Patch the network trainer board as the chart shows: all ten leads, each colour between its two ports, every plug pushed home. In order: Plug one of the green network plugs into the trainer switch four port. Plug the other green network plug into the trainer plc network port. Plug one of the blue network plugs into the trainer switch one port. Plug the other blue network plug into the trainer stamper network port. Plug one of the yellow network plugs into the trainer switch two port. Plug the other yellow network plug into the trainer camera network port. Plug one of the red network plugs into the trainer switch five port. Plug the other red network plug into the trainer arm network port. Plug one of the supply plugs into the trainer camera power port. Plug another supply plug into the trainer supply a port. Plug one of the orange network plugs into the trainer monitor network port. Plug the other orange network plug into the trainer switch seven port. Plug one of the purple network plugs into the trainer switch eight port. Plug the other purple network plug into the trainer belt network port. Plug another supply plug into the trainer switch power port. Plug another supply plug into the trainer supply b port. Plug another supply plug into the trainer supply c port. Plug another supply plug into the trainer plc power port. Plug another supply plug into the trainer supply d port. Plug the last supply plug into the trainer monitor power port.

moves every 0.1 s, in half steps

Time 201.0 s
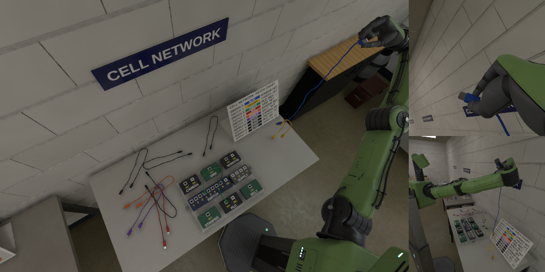C565 R627602379412517455454443568003t516534624i516558625m507545563r490543556e651634325

hold
hold
hold
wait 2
R492618509494478506500
R485698512490464512500
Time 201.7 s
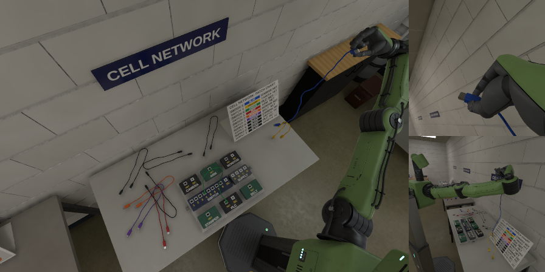C565 R626617379417513446449444565003t516534624i516558625m507545563r490543556e650639327

R495550511497490505500t501517495i503483494
R508376498505522492500t502520493i504480492
R504462483503504495500t502523491i504478490
R488616475497478508500t502525490i503474488
R487528484499496502500t504528488i502472486
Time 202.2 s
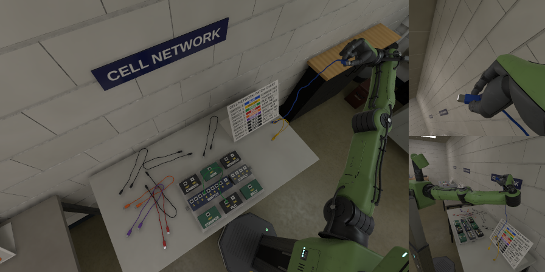C565 R627624380419510442447443563002t514534624i518558625m507545563r490543556e648646330

R494374491507522490500t506529487i503471485
R499470497502504497500
R497628501495478508500i506472486
R505534511498496503500
R510378507505522492500
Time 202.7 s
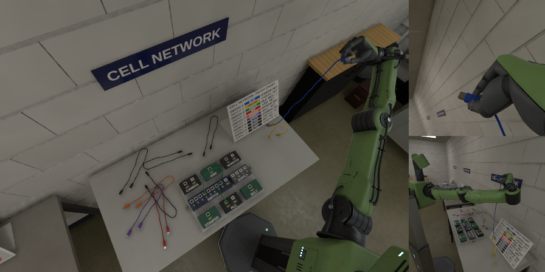C565 R627616382416513447450444566002t516534624i516558625m507545563r490543556e648645329

R498466492502504497500
R483616479496478507500
R487524484499496502500
R499372487507522493500
R502468494504504498500
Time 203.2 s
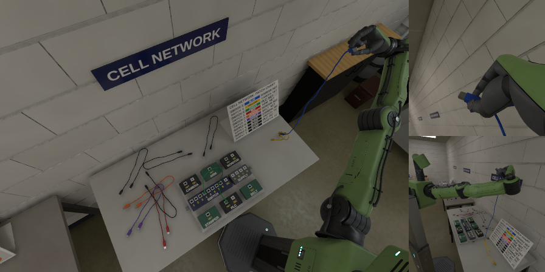C565 R626609379415516450451443566002t517534624i516558625m507545563r490543556e650639327

R496626499495478508500
R503536514496496502500
R510360507505526492500
R506346480509526489500
R497428465
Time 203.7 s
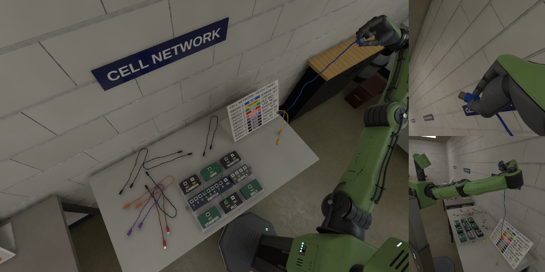C565 R628602382413517454453444568002t517534624i516558625m507545563r490543556e651634325

hold
hold
R491506496
hold
hold
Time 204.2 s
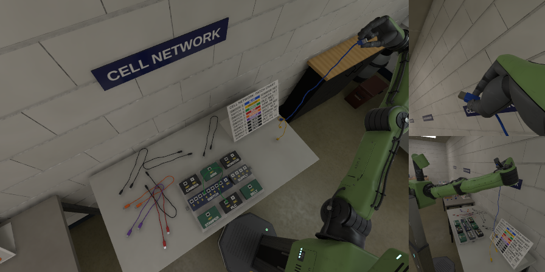C565 R626602379413517455453444568002t517534624i516558625m507545563r490543556e651634325

hold
R498496492500500500500
hold
hold
hold
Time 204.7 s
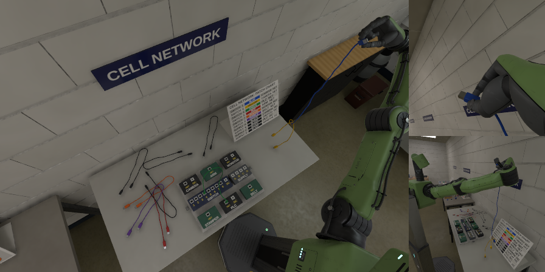C565 R626601378413517454453444568002t517534624i516558625m507545563r490543556e651634325

hold
hold
Rt502529487
hold
hold
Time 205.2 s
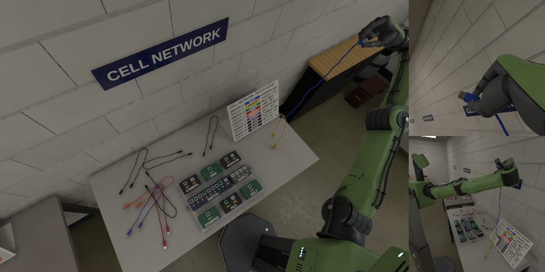C565 R627602379413517454453444568002t517534624i516558625m507545563r490543556e651634325

R498498499
hold
hold
hold
hold
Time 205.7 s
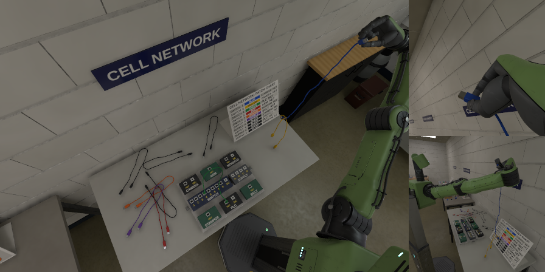C565 R627602379413517455454444568002t517534624i516558625m507545563r490543556e651634325

hold
hold
hold
hold
Rt501529487
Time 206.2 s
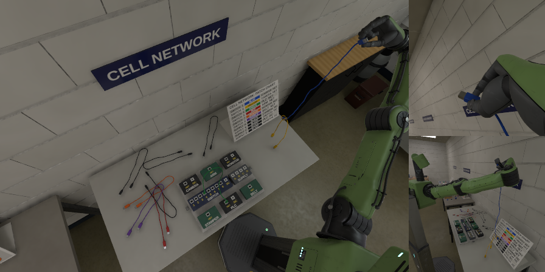C565 R627602379413517455454444568002t517534624i516558625m507545563r490543556e651634325

hold
hold
hold
hold
hold
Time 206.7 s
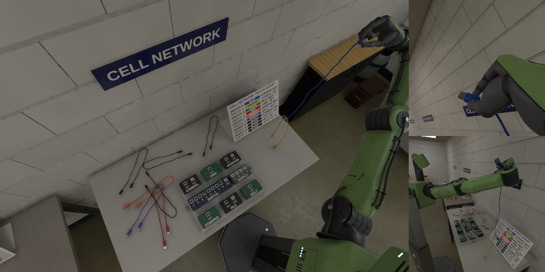C565 R627602379413517455454444568002t517534624i516558625m507545563r490543556e651634325

hold
hold
hold
hold
hold
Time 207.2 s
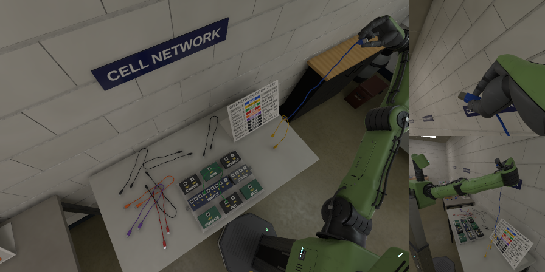C565 R627602379413517455454444568002t516534624i516558625m507545563r490543556e651634325

hold
hold
hold
hold
hold
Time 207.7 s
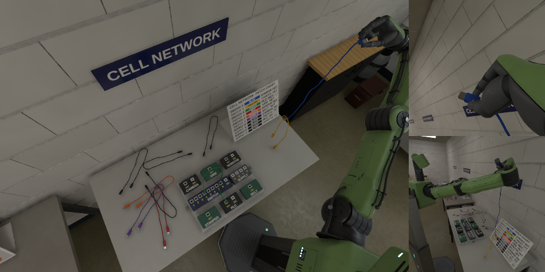C565 R627602379413517455454444568002t516534624i516558625m507545563r490543556e651634325

hold
hold
hold
hold
hold
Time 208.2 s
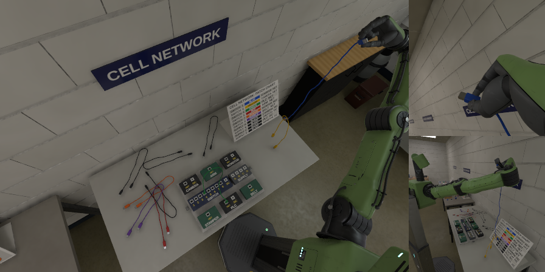C565 R627602379413517455454444568002t516534624i516558625m507545563r490543556e651634325

hold
hold
hold
hold
hold
hold
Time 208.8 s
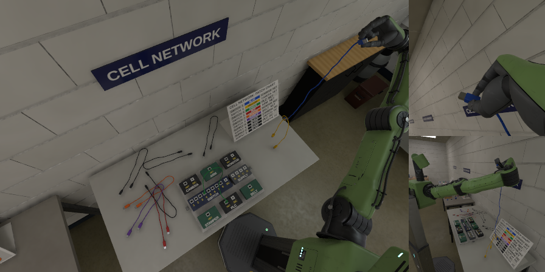C565 R627602379413517455454444568002t516534624i516558625m507545563r490543556e651634325

hold
hold
hold
hold
hold
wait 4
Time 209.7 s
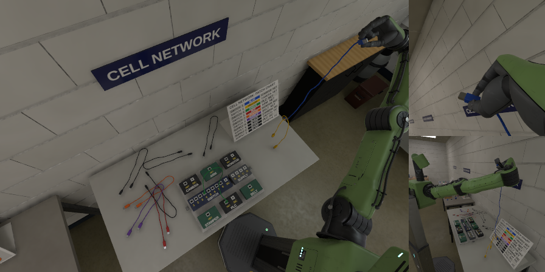C565 R627602379413517455454444568002t516534624i516558625m507545563r490543556e651634325

hold
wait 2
R504516498501496503500
R507534497498492506500
R507550500497488508500
R504564501498484511500
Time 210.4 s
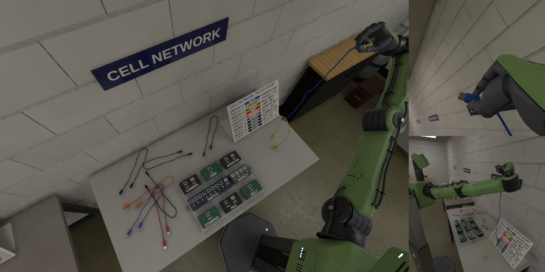C565 R628608379415513450452442566002t516534624i516558625m507545563r490543556e651638326

R499580502496482509500t503526489i505474488
R489592502496482507500t502518494i503482493m500500499r500501499
R477596509493486500500t502519493i504481492
R468596512489490495500t502522491i504477490
R468590512488494490500t503525490i504475488
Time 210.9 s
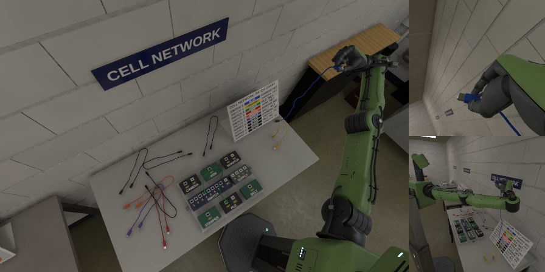C565 R625632381422506438446445563002t515534624i519558626m507545562r490544555e646652331

R473580511490496486500t503522492i501477490
R481564507493498488500t505524490i502474488
R488548504494500491500t505522491i505478490
R494526501t504521492i504479491
R498506499499500497500t503513496i503487495
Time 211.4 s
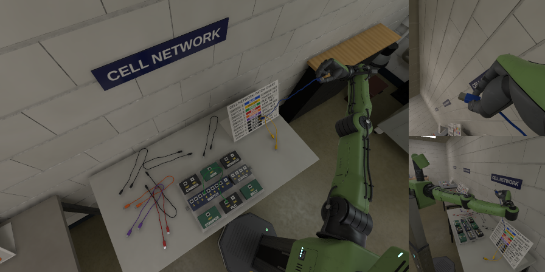C565 R620648383423508436440454566002t516534624i516558625m507545562r490544555e644659332

Ri502487495
hold
Rm500500501
hold
R497498501
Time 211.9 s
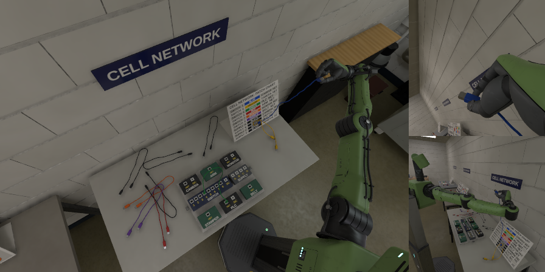C565 R620648383424508436440455566003t517534624i516558625m507545562r490544555e644659332

hold
hold
hold
hold
hold
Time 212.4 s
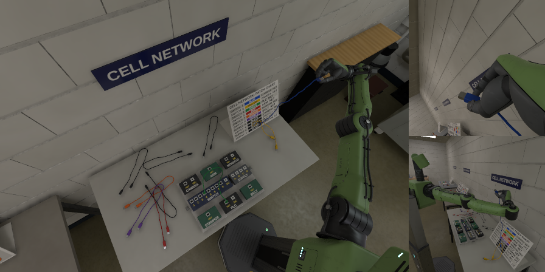C565 R620648383424508436440455566003t517534624i516558625m507545563r490544555e644659332

hold
hold
hold
hold
hold
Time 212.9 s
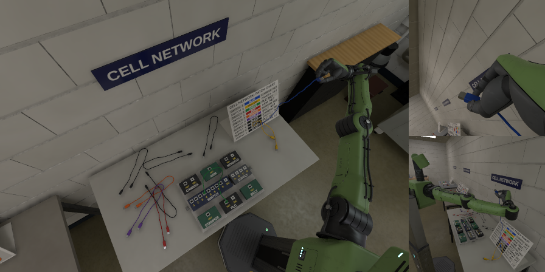C565 R620648383424508436440455566003t517534624i516558625m507545563r490544555e644659332

hold
hold
hold
hold
hold
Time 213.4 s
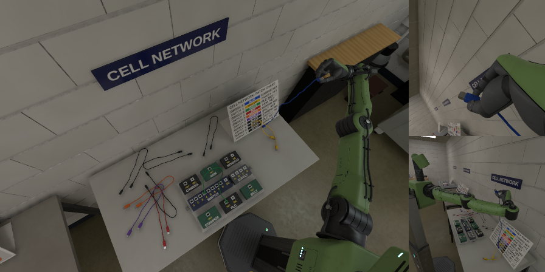C565 R620648383424508436440455566003t517534624i516558625m507545563r490544555e644659332

Rt500514495
hold
hold
hold
hold
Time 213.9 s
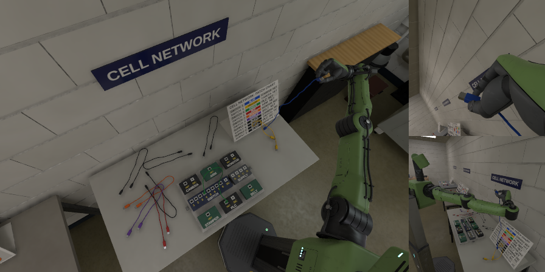C565 R620648383424508436440455566003t516534624i516558625m507545563r490544555e644659332

hold
hold
hold
hold
hold
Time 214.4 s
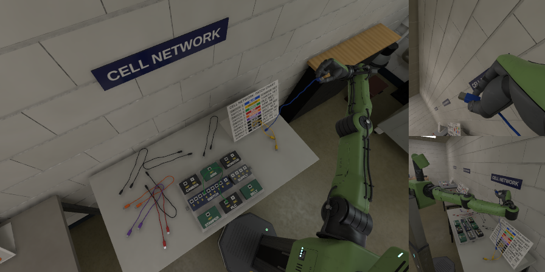C565 R620648383424508436440455566003t516534624i516558625m507545563r490544555e644659332

hold
hold
hold
hold
hold
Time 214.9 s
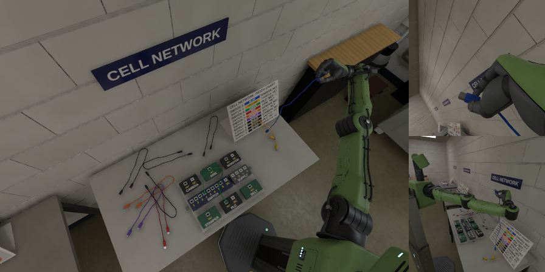C565 R620648383424508436440455566003t516534624i516558625m507545563r490544555e644659332

hold
hold
hold
hold
hold
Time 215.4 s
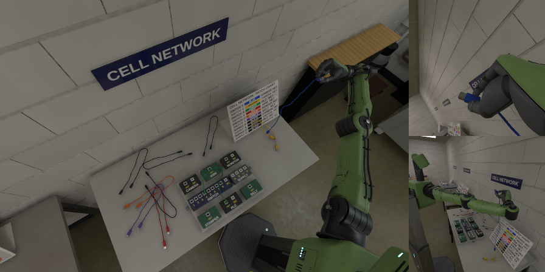C565 R620648383424508436440455566003t516534624i516558625m507545563r490544555e644659332

hold
hold
hold
hold
hold
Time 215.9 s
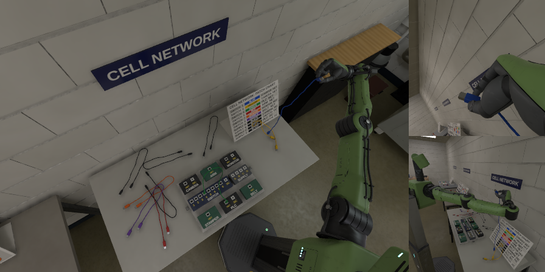C565 R620648383424508436440455566003t516534624i516558625m507545563r490544555e644659332

hold
hold
hold
hold
hold
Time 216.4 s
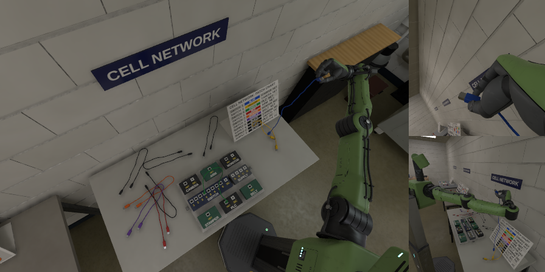C565 R620648383424508436440455566003t516534624i516558625m507545563r490544555e644659332

hold
hold
hold
hold
Rt502514496
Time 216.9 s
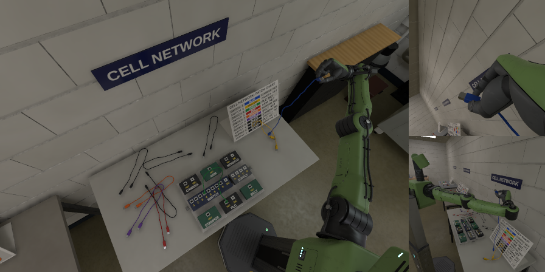C565 R620648383424508436440455566003t516534624i516558625m507545563r490544555e644659332

hold
hold
hold
hold
hold
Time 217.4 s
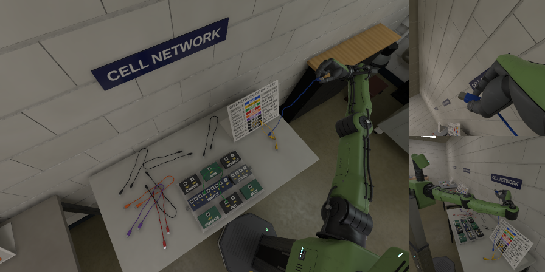C565 R620648383424508436440455566003t516534624i516558625m507545563r490544555e644659332

hold
hold
hold
hold
hold
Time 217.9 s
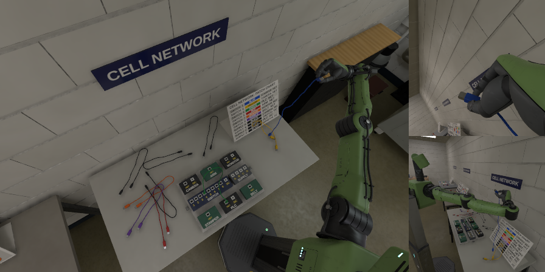C565 R620648383424508436440455566003t517534624i516558625m507545563r490544555e644659332

hold
hold
hold
hold
hold
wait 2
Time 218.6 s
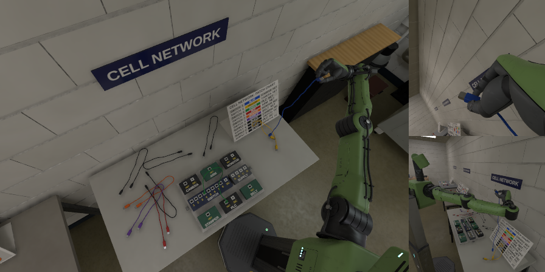C565 R620648383424508436440455566003t517534624i516558625m507545563r490544555e644659332

hold
hold
hold
hold
hold
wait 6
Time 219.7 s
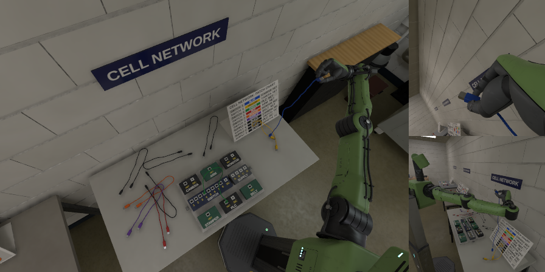C565 R620648383424508436440455566003t517534624i516558625m507545563r490544555e644659332

hold
hold
hold
hold
hold
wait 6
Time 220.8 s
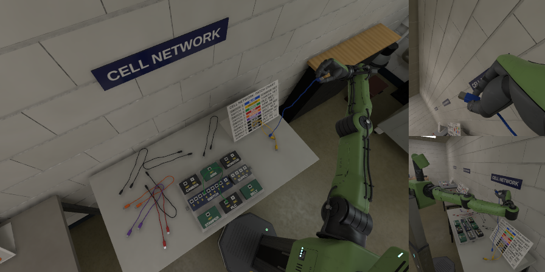C565 R620648383424508436440455566003t517534624i516558625m507545563r490544555e644659332

hold
hold
hold
Rt500514495
hold
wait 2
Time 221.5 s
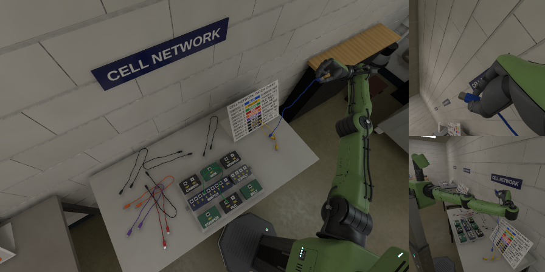C565 R620648383424508436440455566003t516534624i516558625m507545563r490544555e644659332

hold
hold
hold
hold
hold
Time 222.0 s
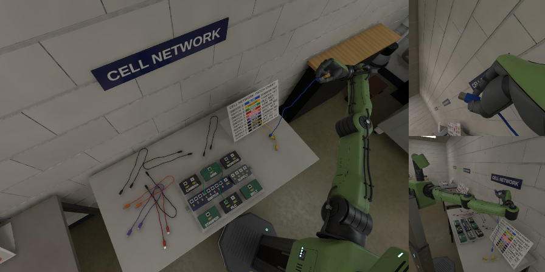C565 R620648383424508436440455566003t516534624i516558625m507545563r490544555e644659332

hold
hold
hold
R457506515500500507500
R415512528498498513500
R396512527497498515500t502515495i503484494r500499501
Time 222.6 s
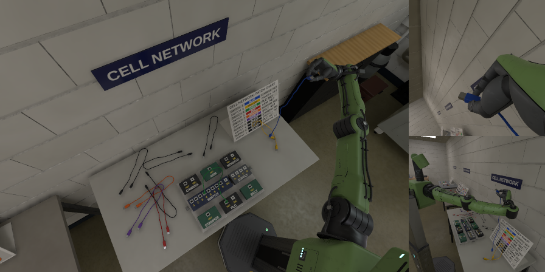C565 R608649386424503435442451565003t516534624i516558625m507545563r490544555e643662333

R394508523497500515500t502518494i503481493
R393502513497500515500t502521492i504479491
R395496503497500515500t502524490i504476489
R395492496499500516500t503527489i505474487
R393490492498502518500t504529487i504471485
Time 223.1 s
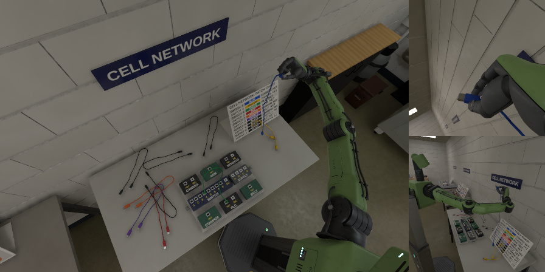C565 R580648387425491434449444565002t515534624i517558625m507545563r490543556e639672333

R393488487496502517500
R395484481496502517500
R397482475497504519500
R397482471496506521500
R397486471493508522500
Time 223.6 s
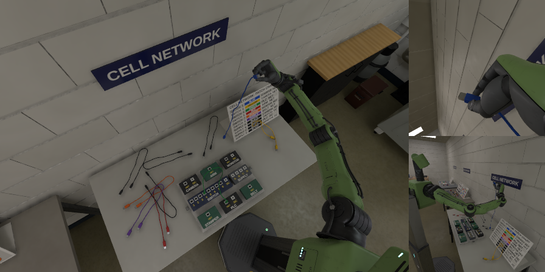C565 R552644381427475436461439569002t516534624i516558625m507545563r490543556e630684333

R396492472492510523500
R393500477489514524500
R392508482485516523500
R393516485484516521500
R394520483483518515500
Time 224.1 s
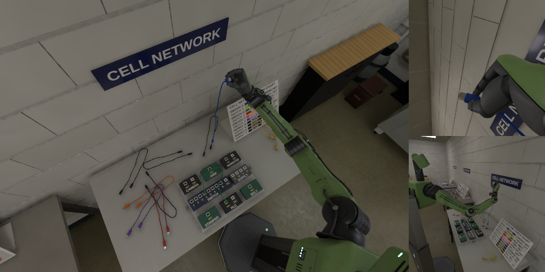C565 R524645376427453451483442580002t516534624i516558625m507545563r490543556e609700328

R395522481482516512500t503526489i505475488
R397524478485514509500t504528488i506473487
R399524472484512506500t504526489i505474488
R400520466484508502500t504528488i506473487
R404516461486506500500t503525490i505475489
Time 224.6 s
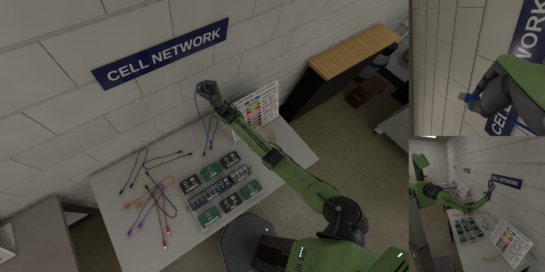C565 R496650369426442467496454589002t516534624i516558625m507545563r490543556e583709317

R405512455487506498500t502522491i504478490
R409510450488504497500t502515495i503485494m500500499r500501499
R410506443491502496500
R414500438491500496500
R423502439492500495500t502513496i501486495
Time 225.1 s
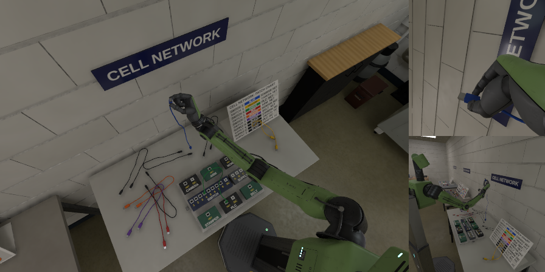C565 R471652355424440474497464593003t516534624i517558625m507545562r490544555e564709304

R455520456494500494500t502515495i502485494m500500501
R488544475497500493500t502514495i502487495
R506566480497500491500
R509578472497498491500
R509580453497496493500t501514496
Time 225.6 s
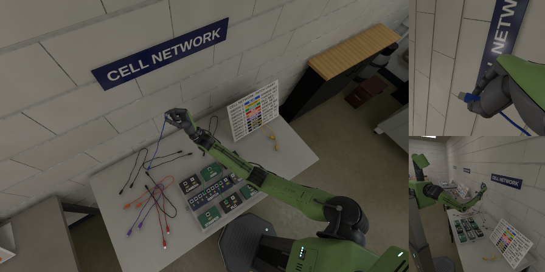C565 R468667347420446476493468594003t517534624i517558625m507545563r490544555e564716297

R510576434501496496500
R514572423
R521566421500496500500
R526562424498498499500t502515495i502485495r500499501
R529564426498500499500t502514495i501486495
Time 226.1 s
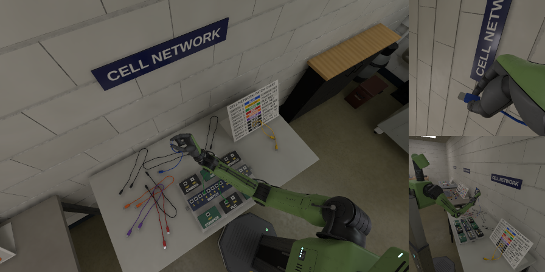C565 R472686326419447475491469594003t517534624i516558625m507545563r490543556e572730282

R528568428496500499500
R526572431494500498500i502486495
R526574435495502497500
R526578438495504497500
R524580442493504496500
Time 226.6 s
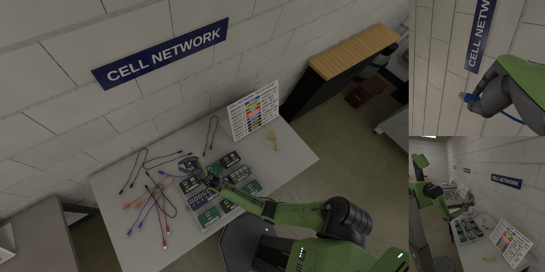C565 R479707307417448479492474596003t517534624i516558625m507545563r490543556e582739263

R522582445492504495500
R521584447491504492500
R519584453492504490500
R514570468494502491500
R505554484496500492500
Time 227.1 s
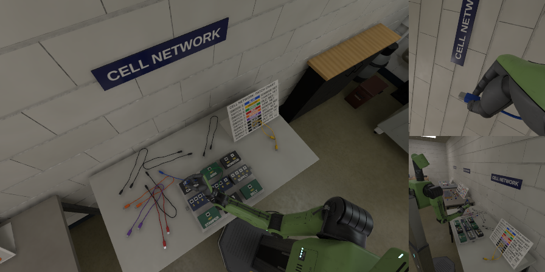C565 R484727295412454485493482598003t517534624i516558625m507545563r490543556e589741249

R501538496497500493500
R501524498499500494500
hold
R500504500
hold
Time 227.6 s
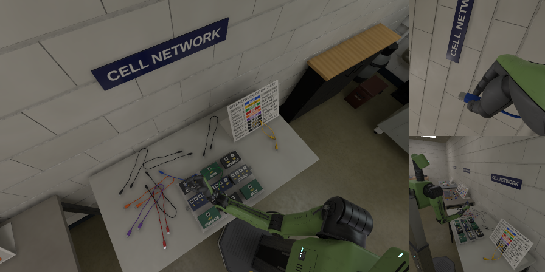C565 R484732294411457486493482598003t517534624i516558625m507545563r490543556e590741248

R500500500
hold
hold
hold
R500506500t501513496
R503538499497498493500
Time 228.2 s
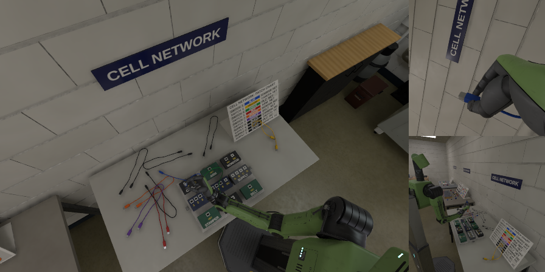C565 R484734294411457486492483598003t517534624i516558625m507545563r490543556e590741248

R506566499495498485500
R504552498496498488500
hold
hold
hold
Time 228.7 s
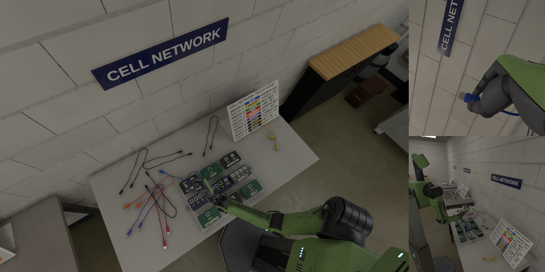C565 R485742294408463486490486598003t517534624i516558625m507545563r490543556e591742249

R500500500
hold
hold
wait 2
R496506502509504489500
R494510506519510479500
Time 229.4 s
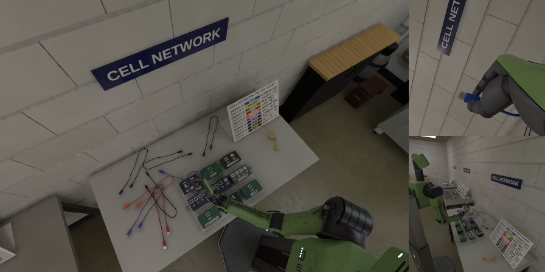C565 R484744295406468486492481598003t517534624i516558625m507545563r490543556e591742249

R494510506524510475500
R494510506524510475500
R494510506524510475500
R494510506524508475500
R494510506524508475500
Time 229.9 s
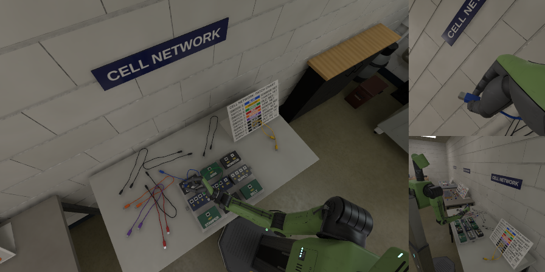C565 R482747296401494491494462592003t517534624i516558625m507545563r490543556e593742250

R494512506524508475500
R494510506524508475500
R495510504524506475500
R495510504524506475500
R495510504524506475500
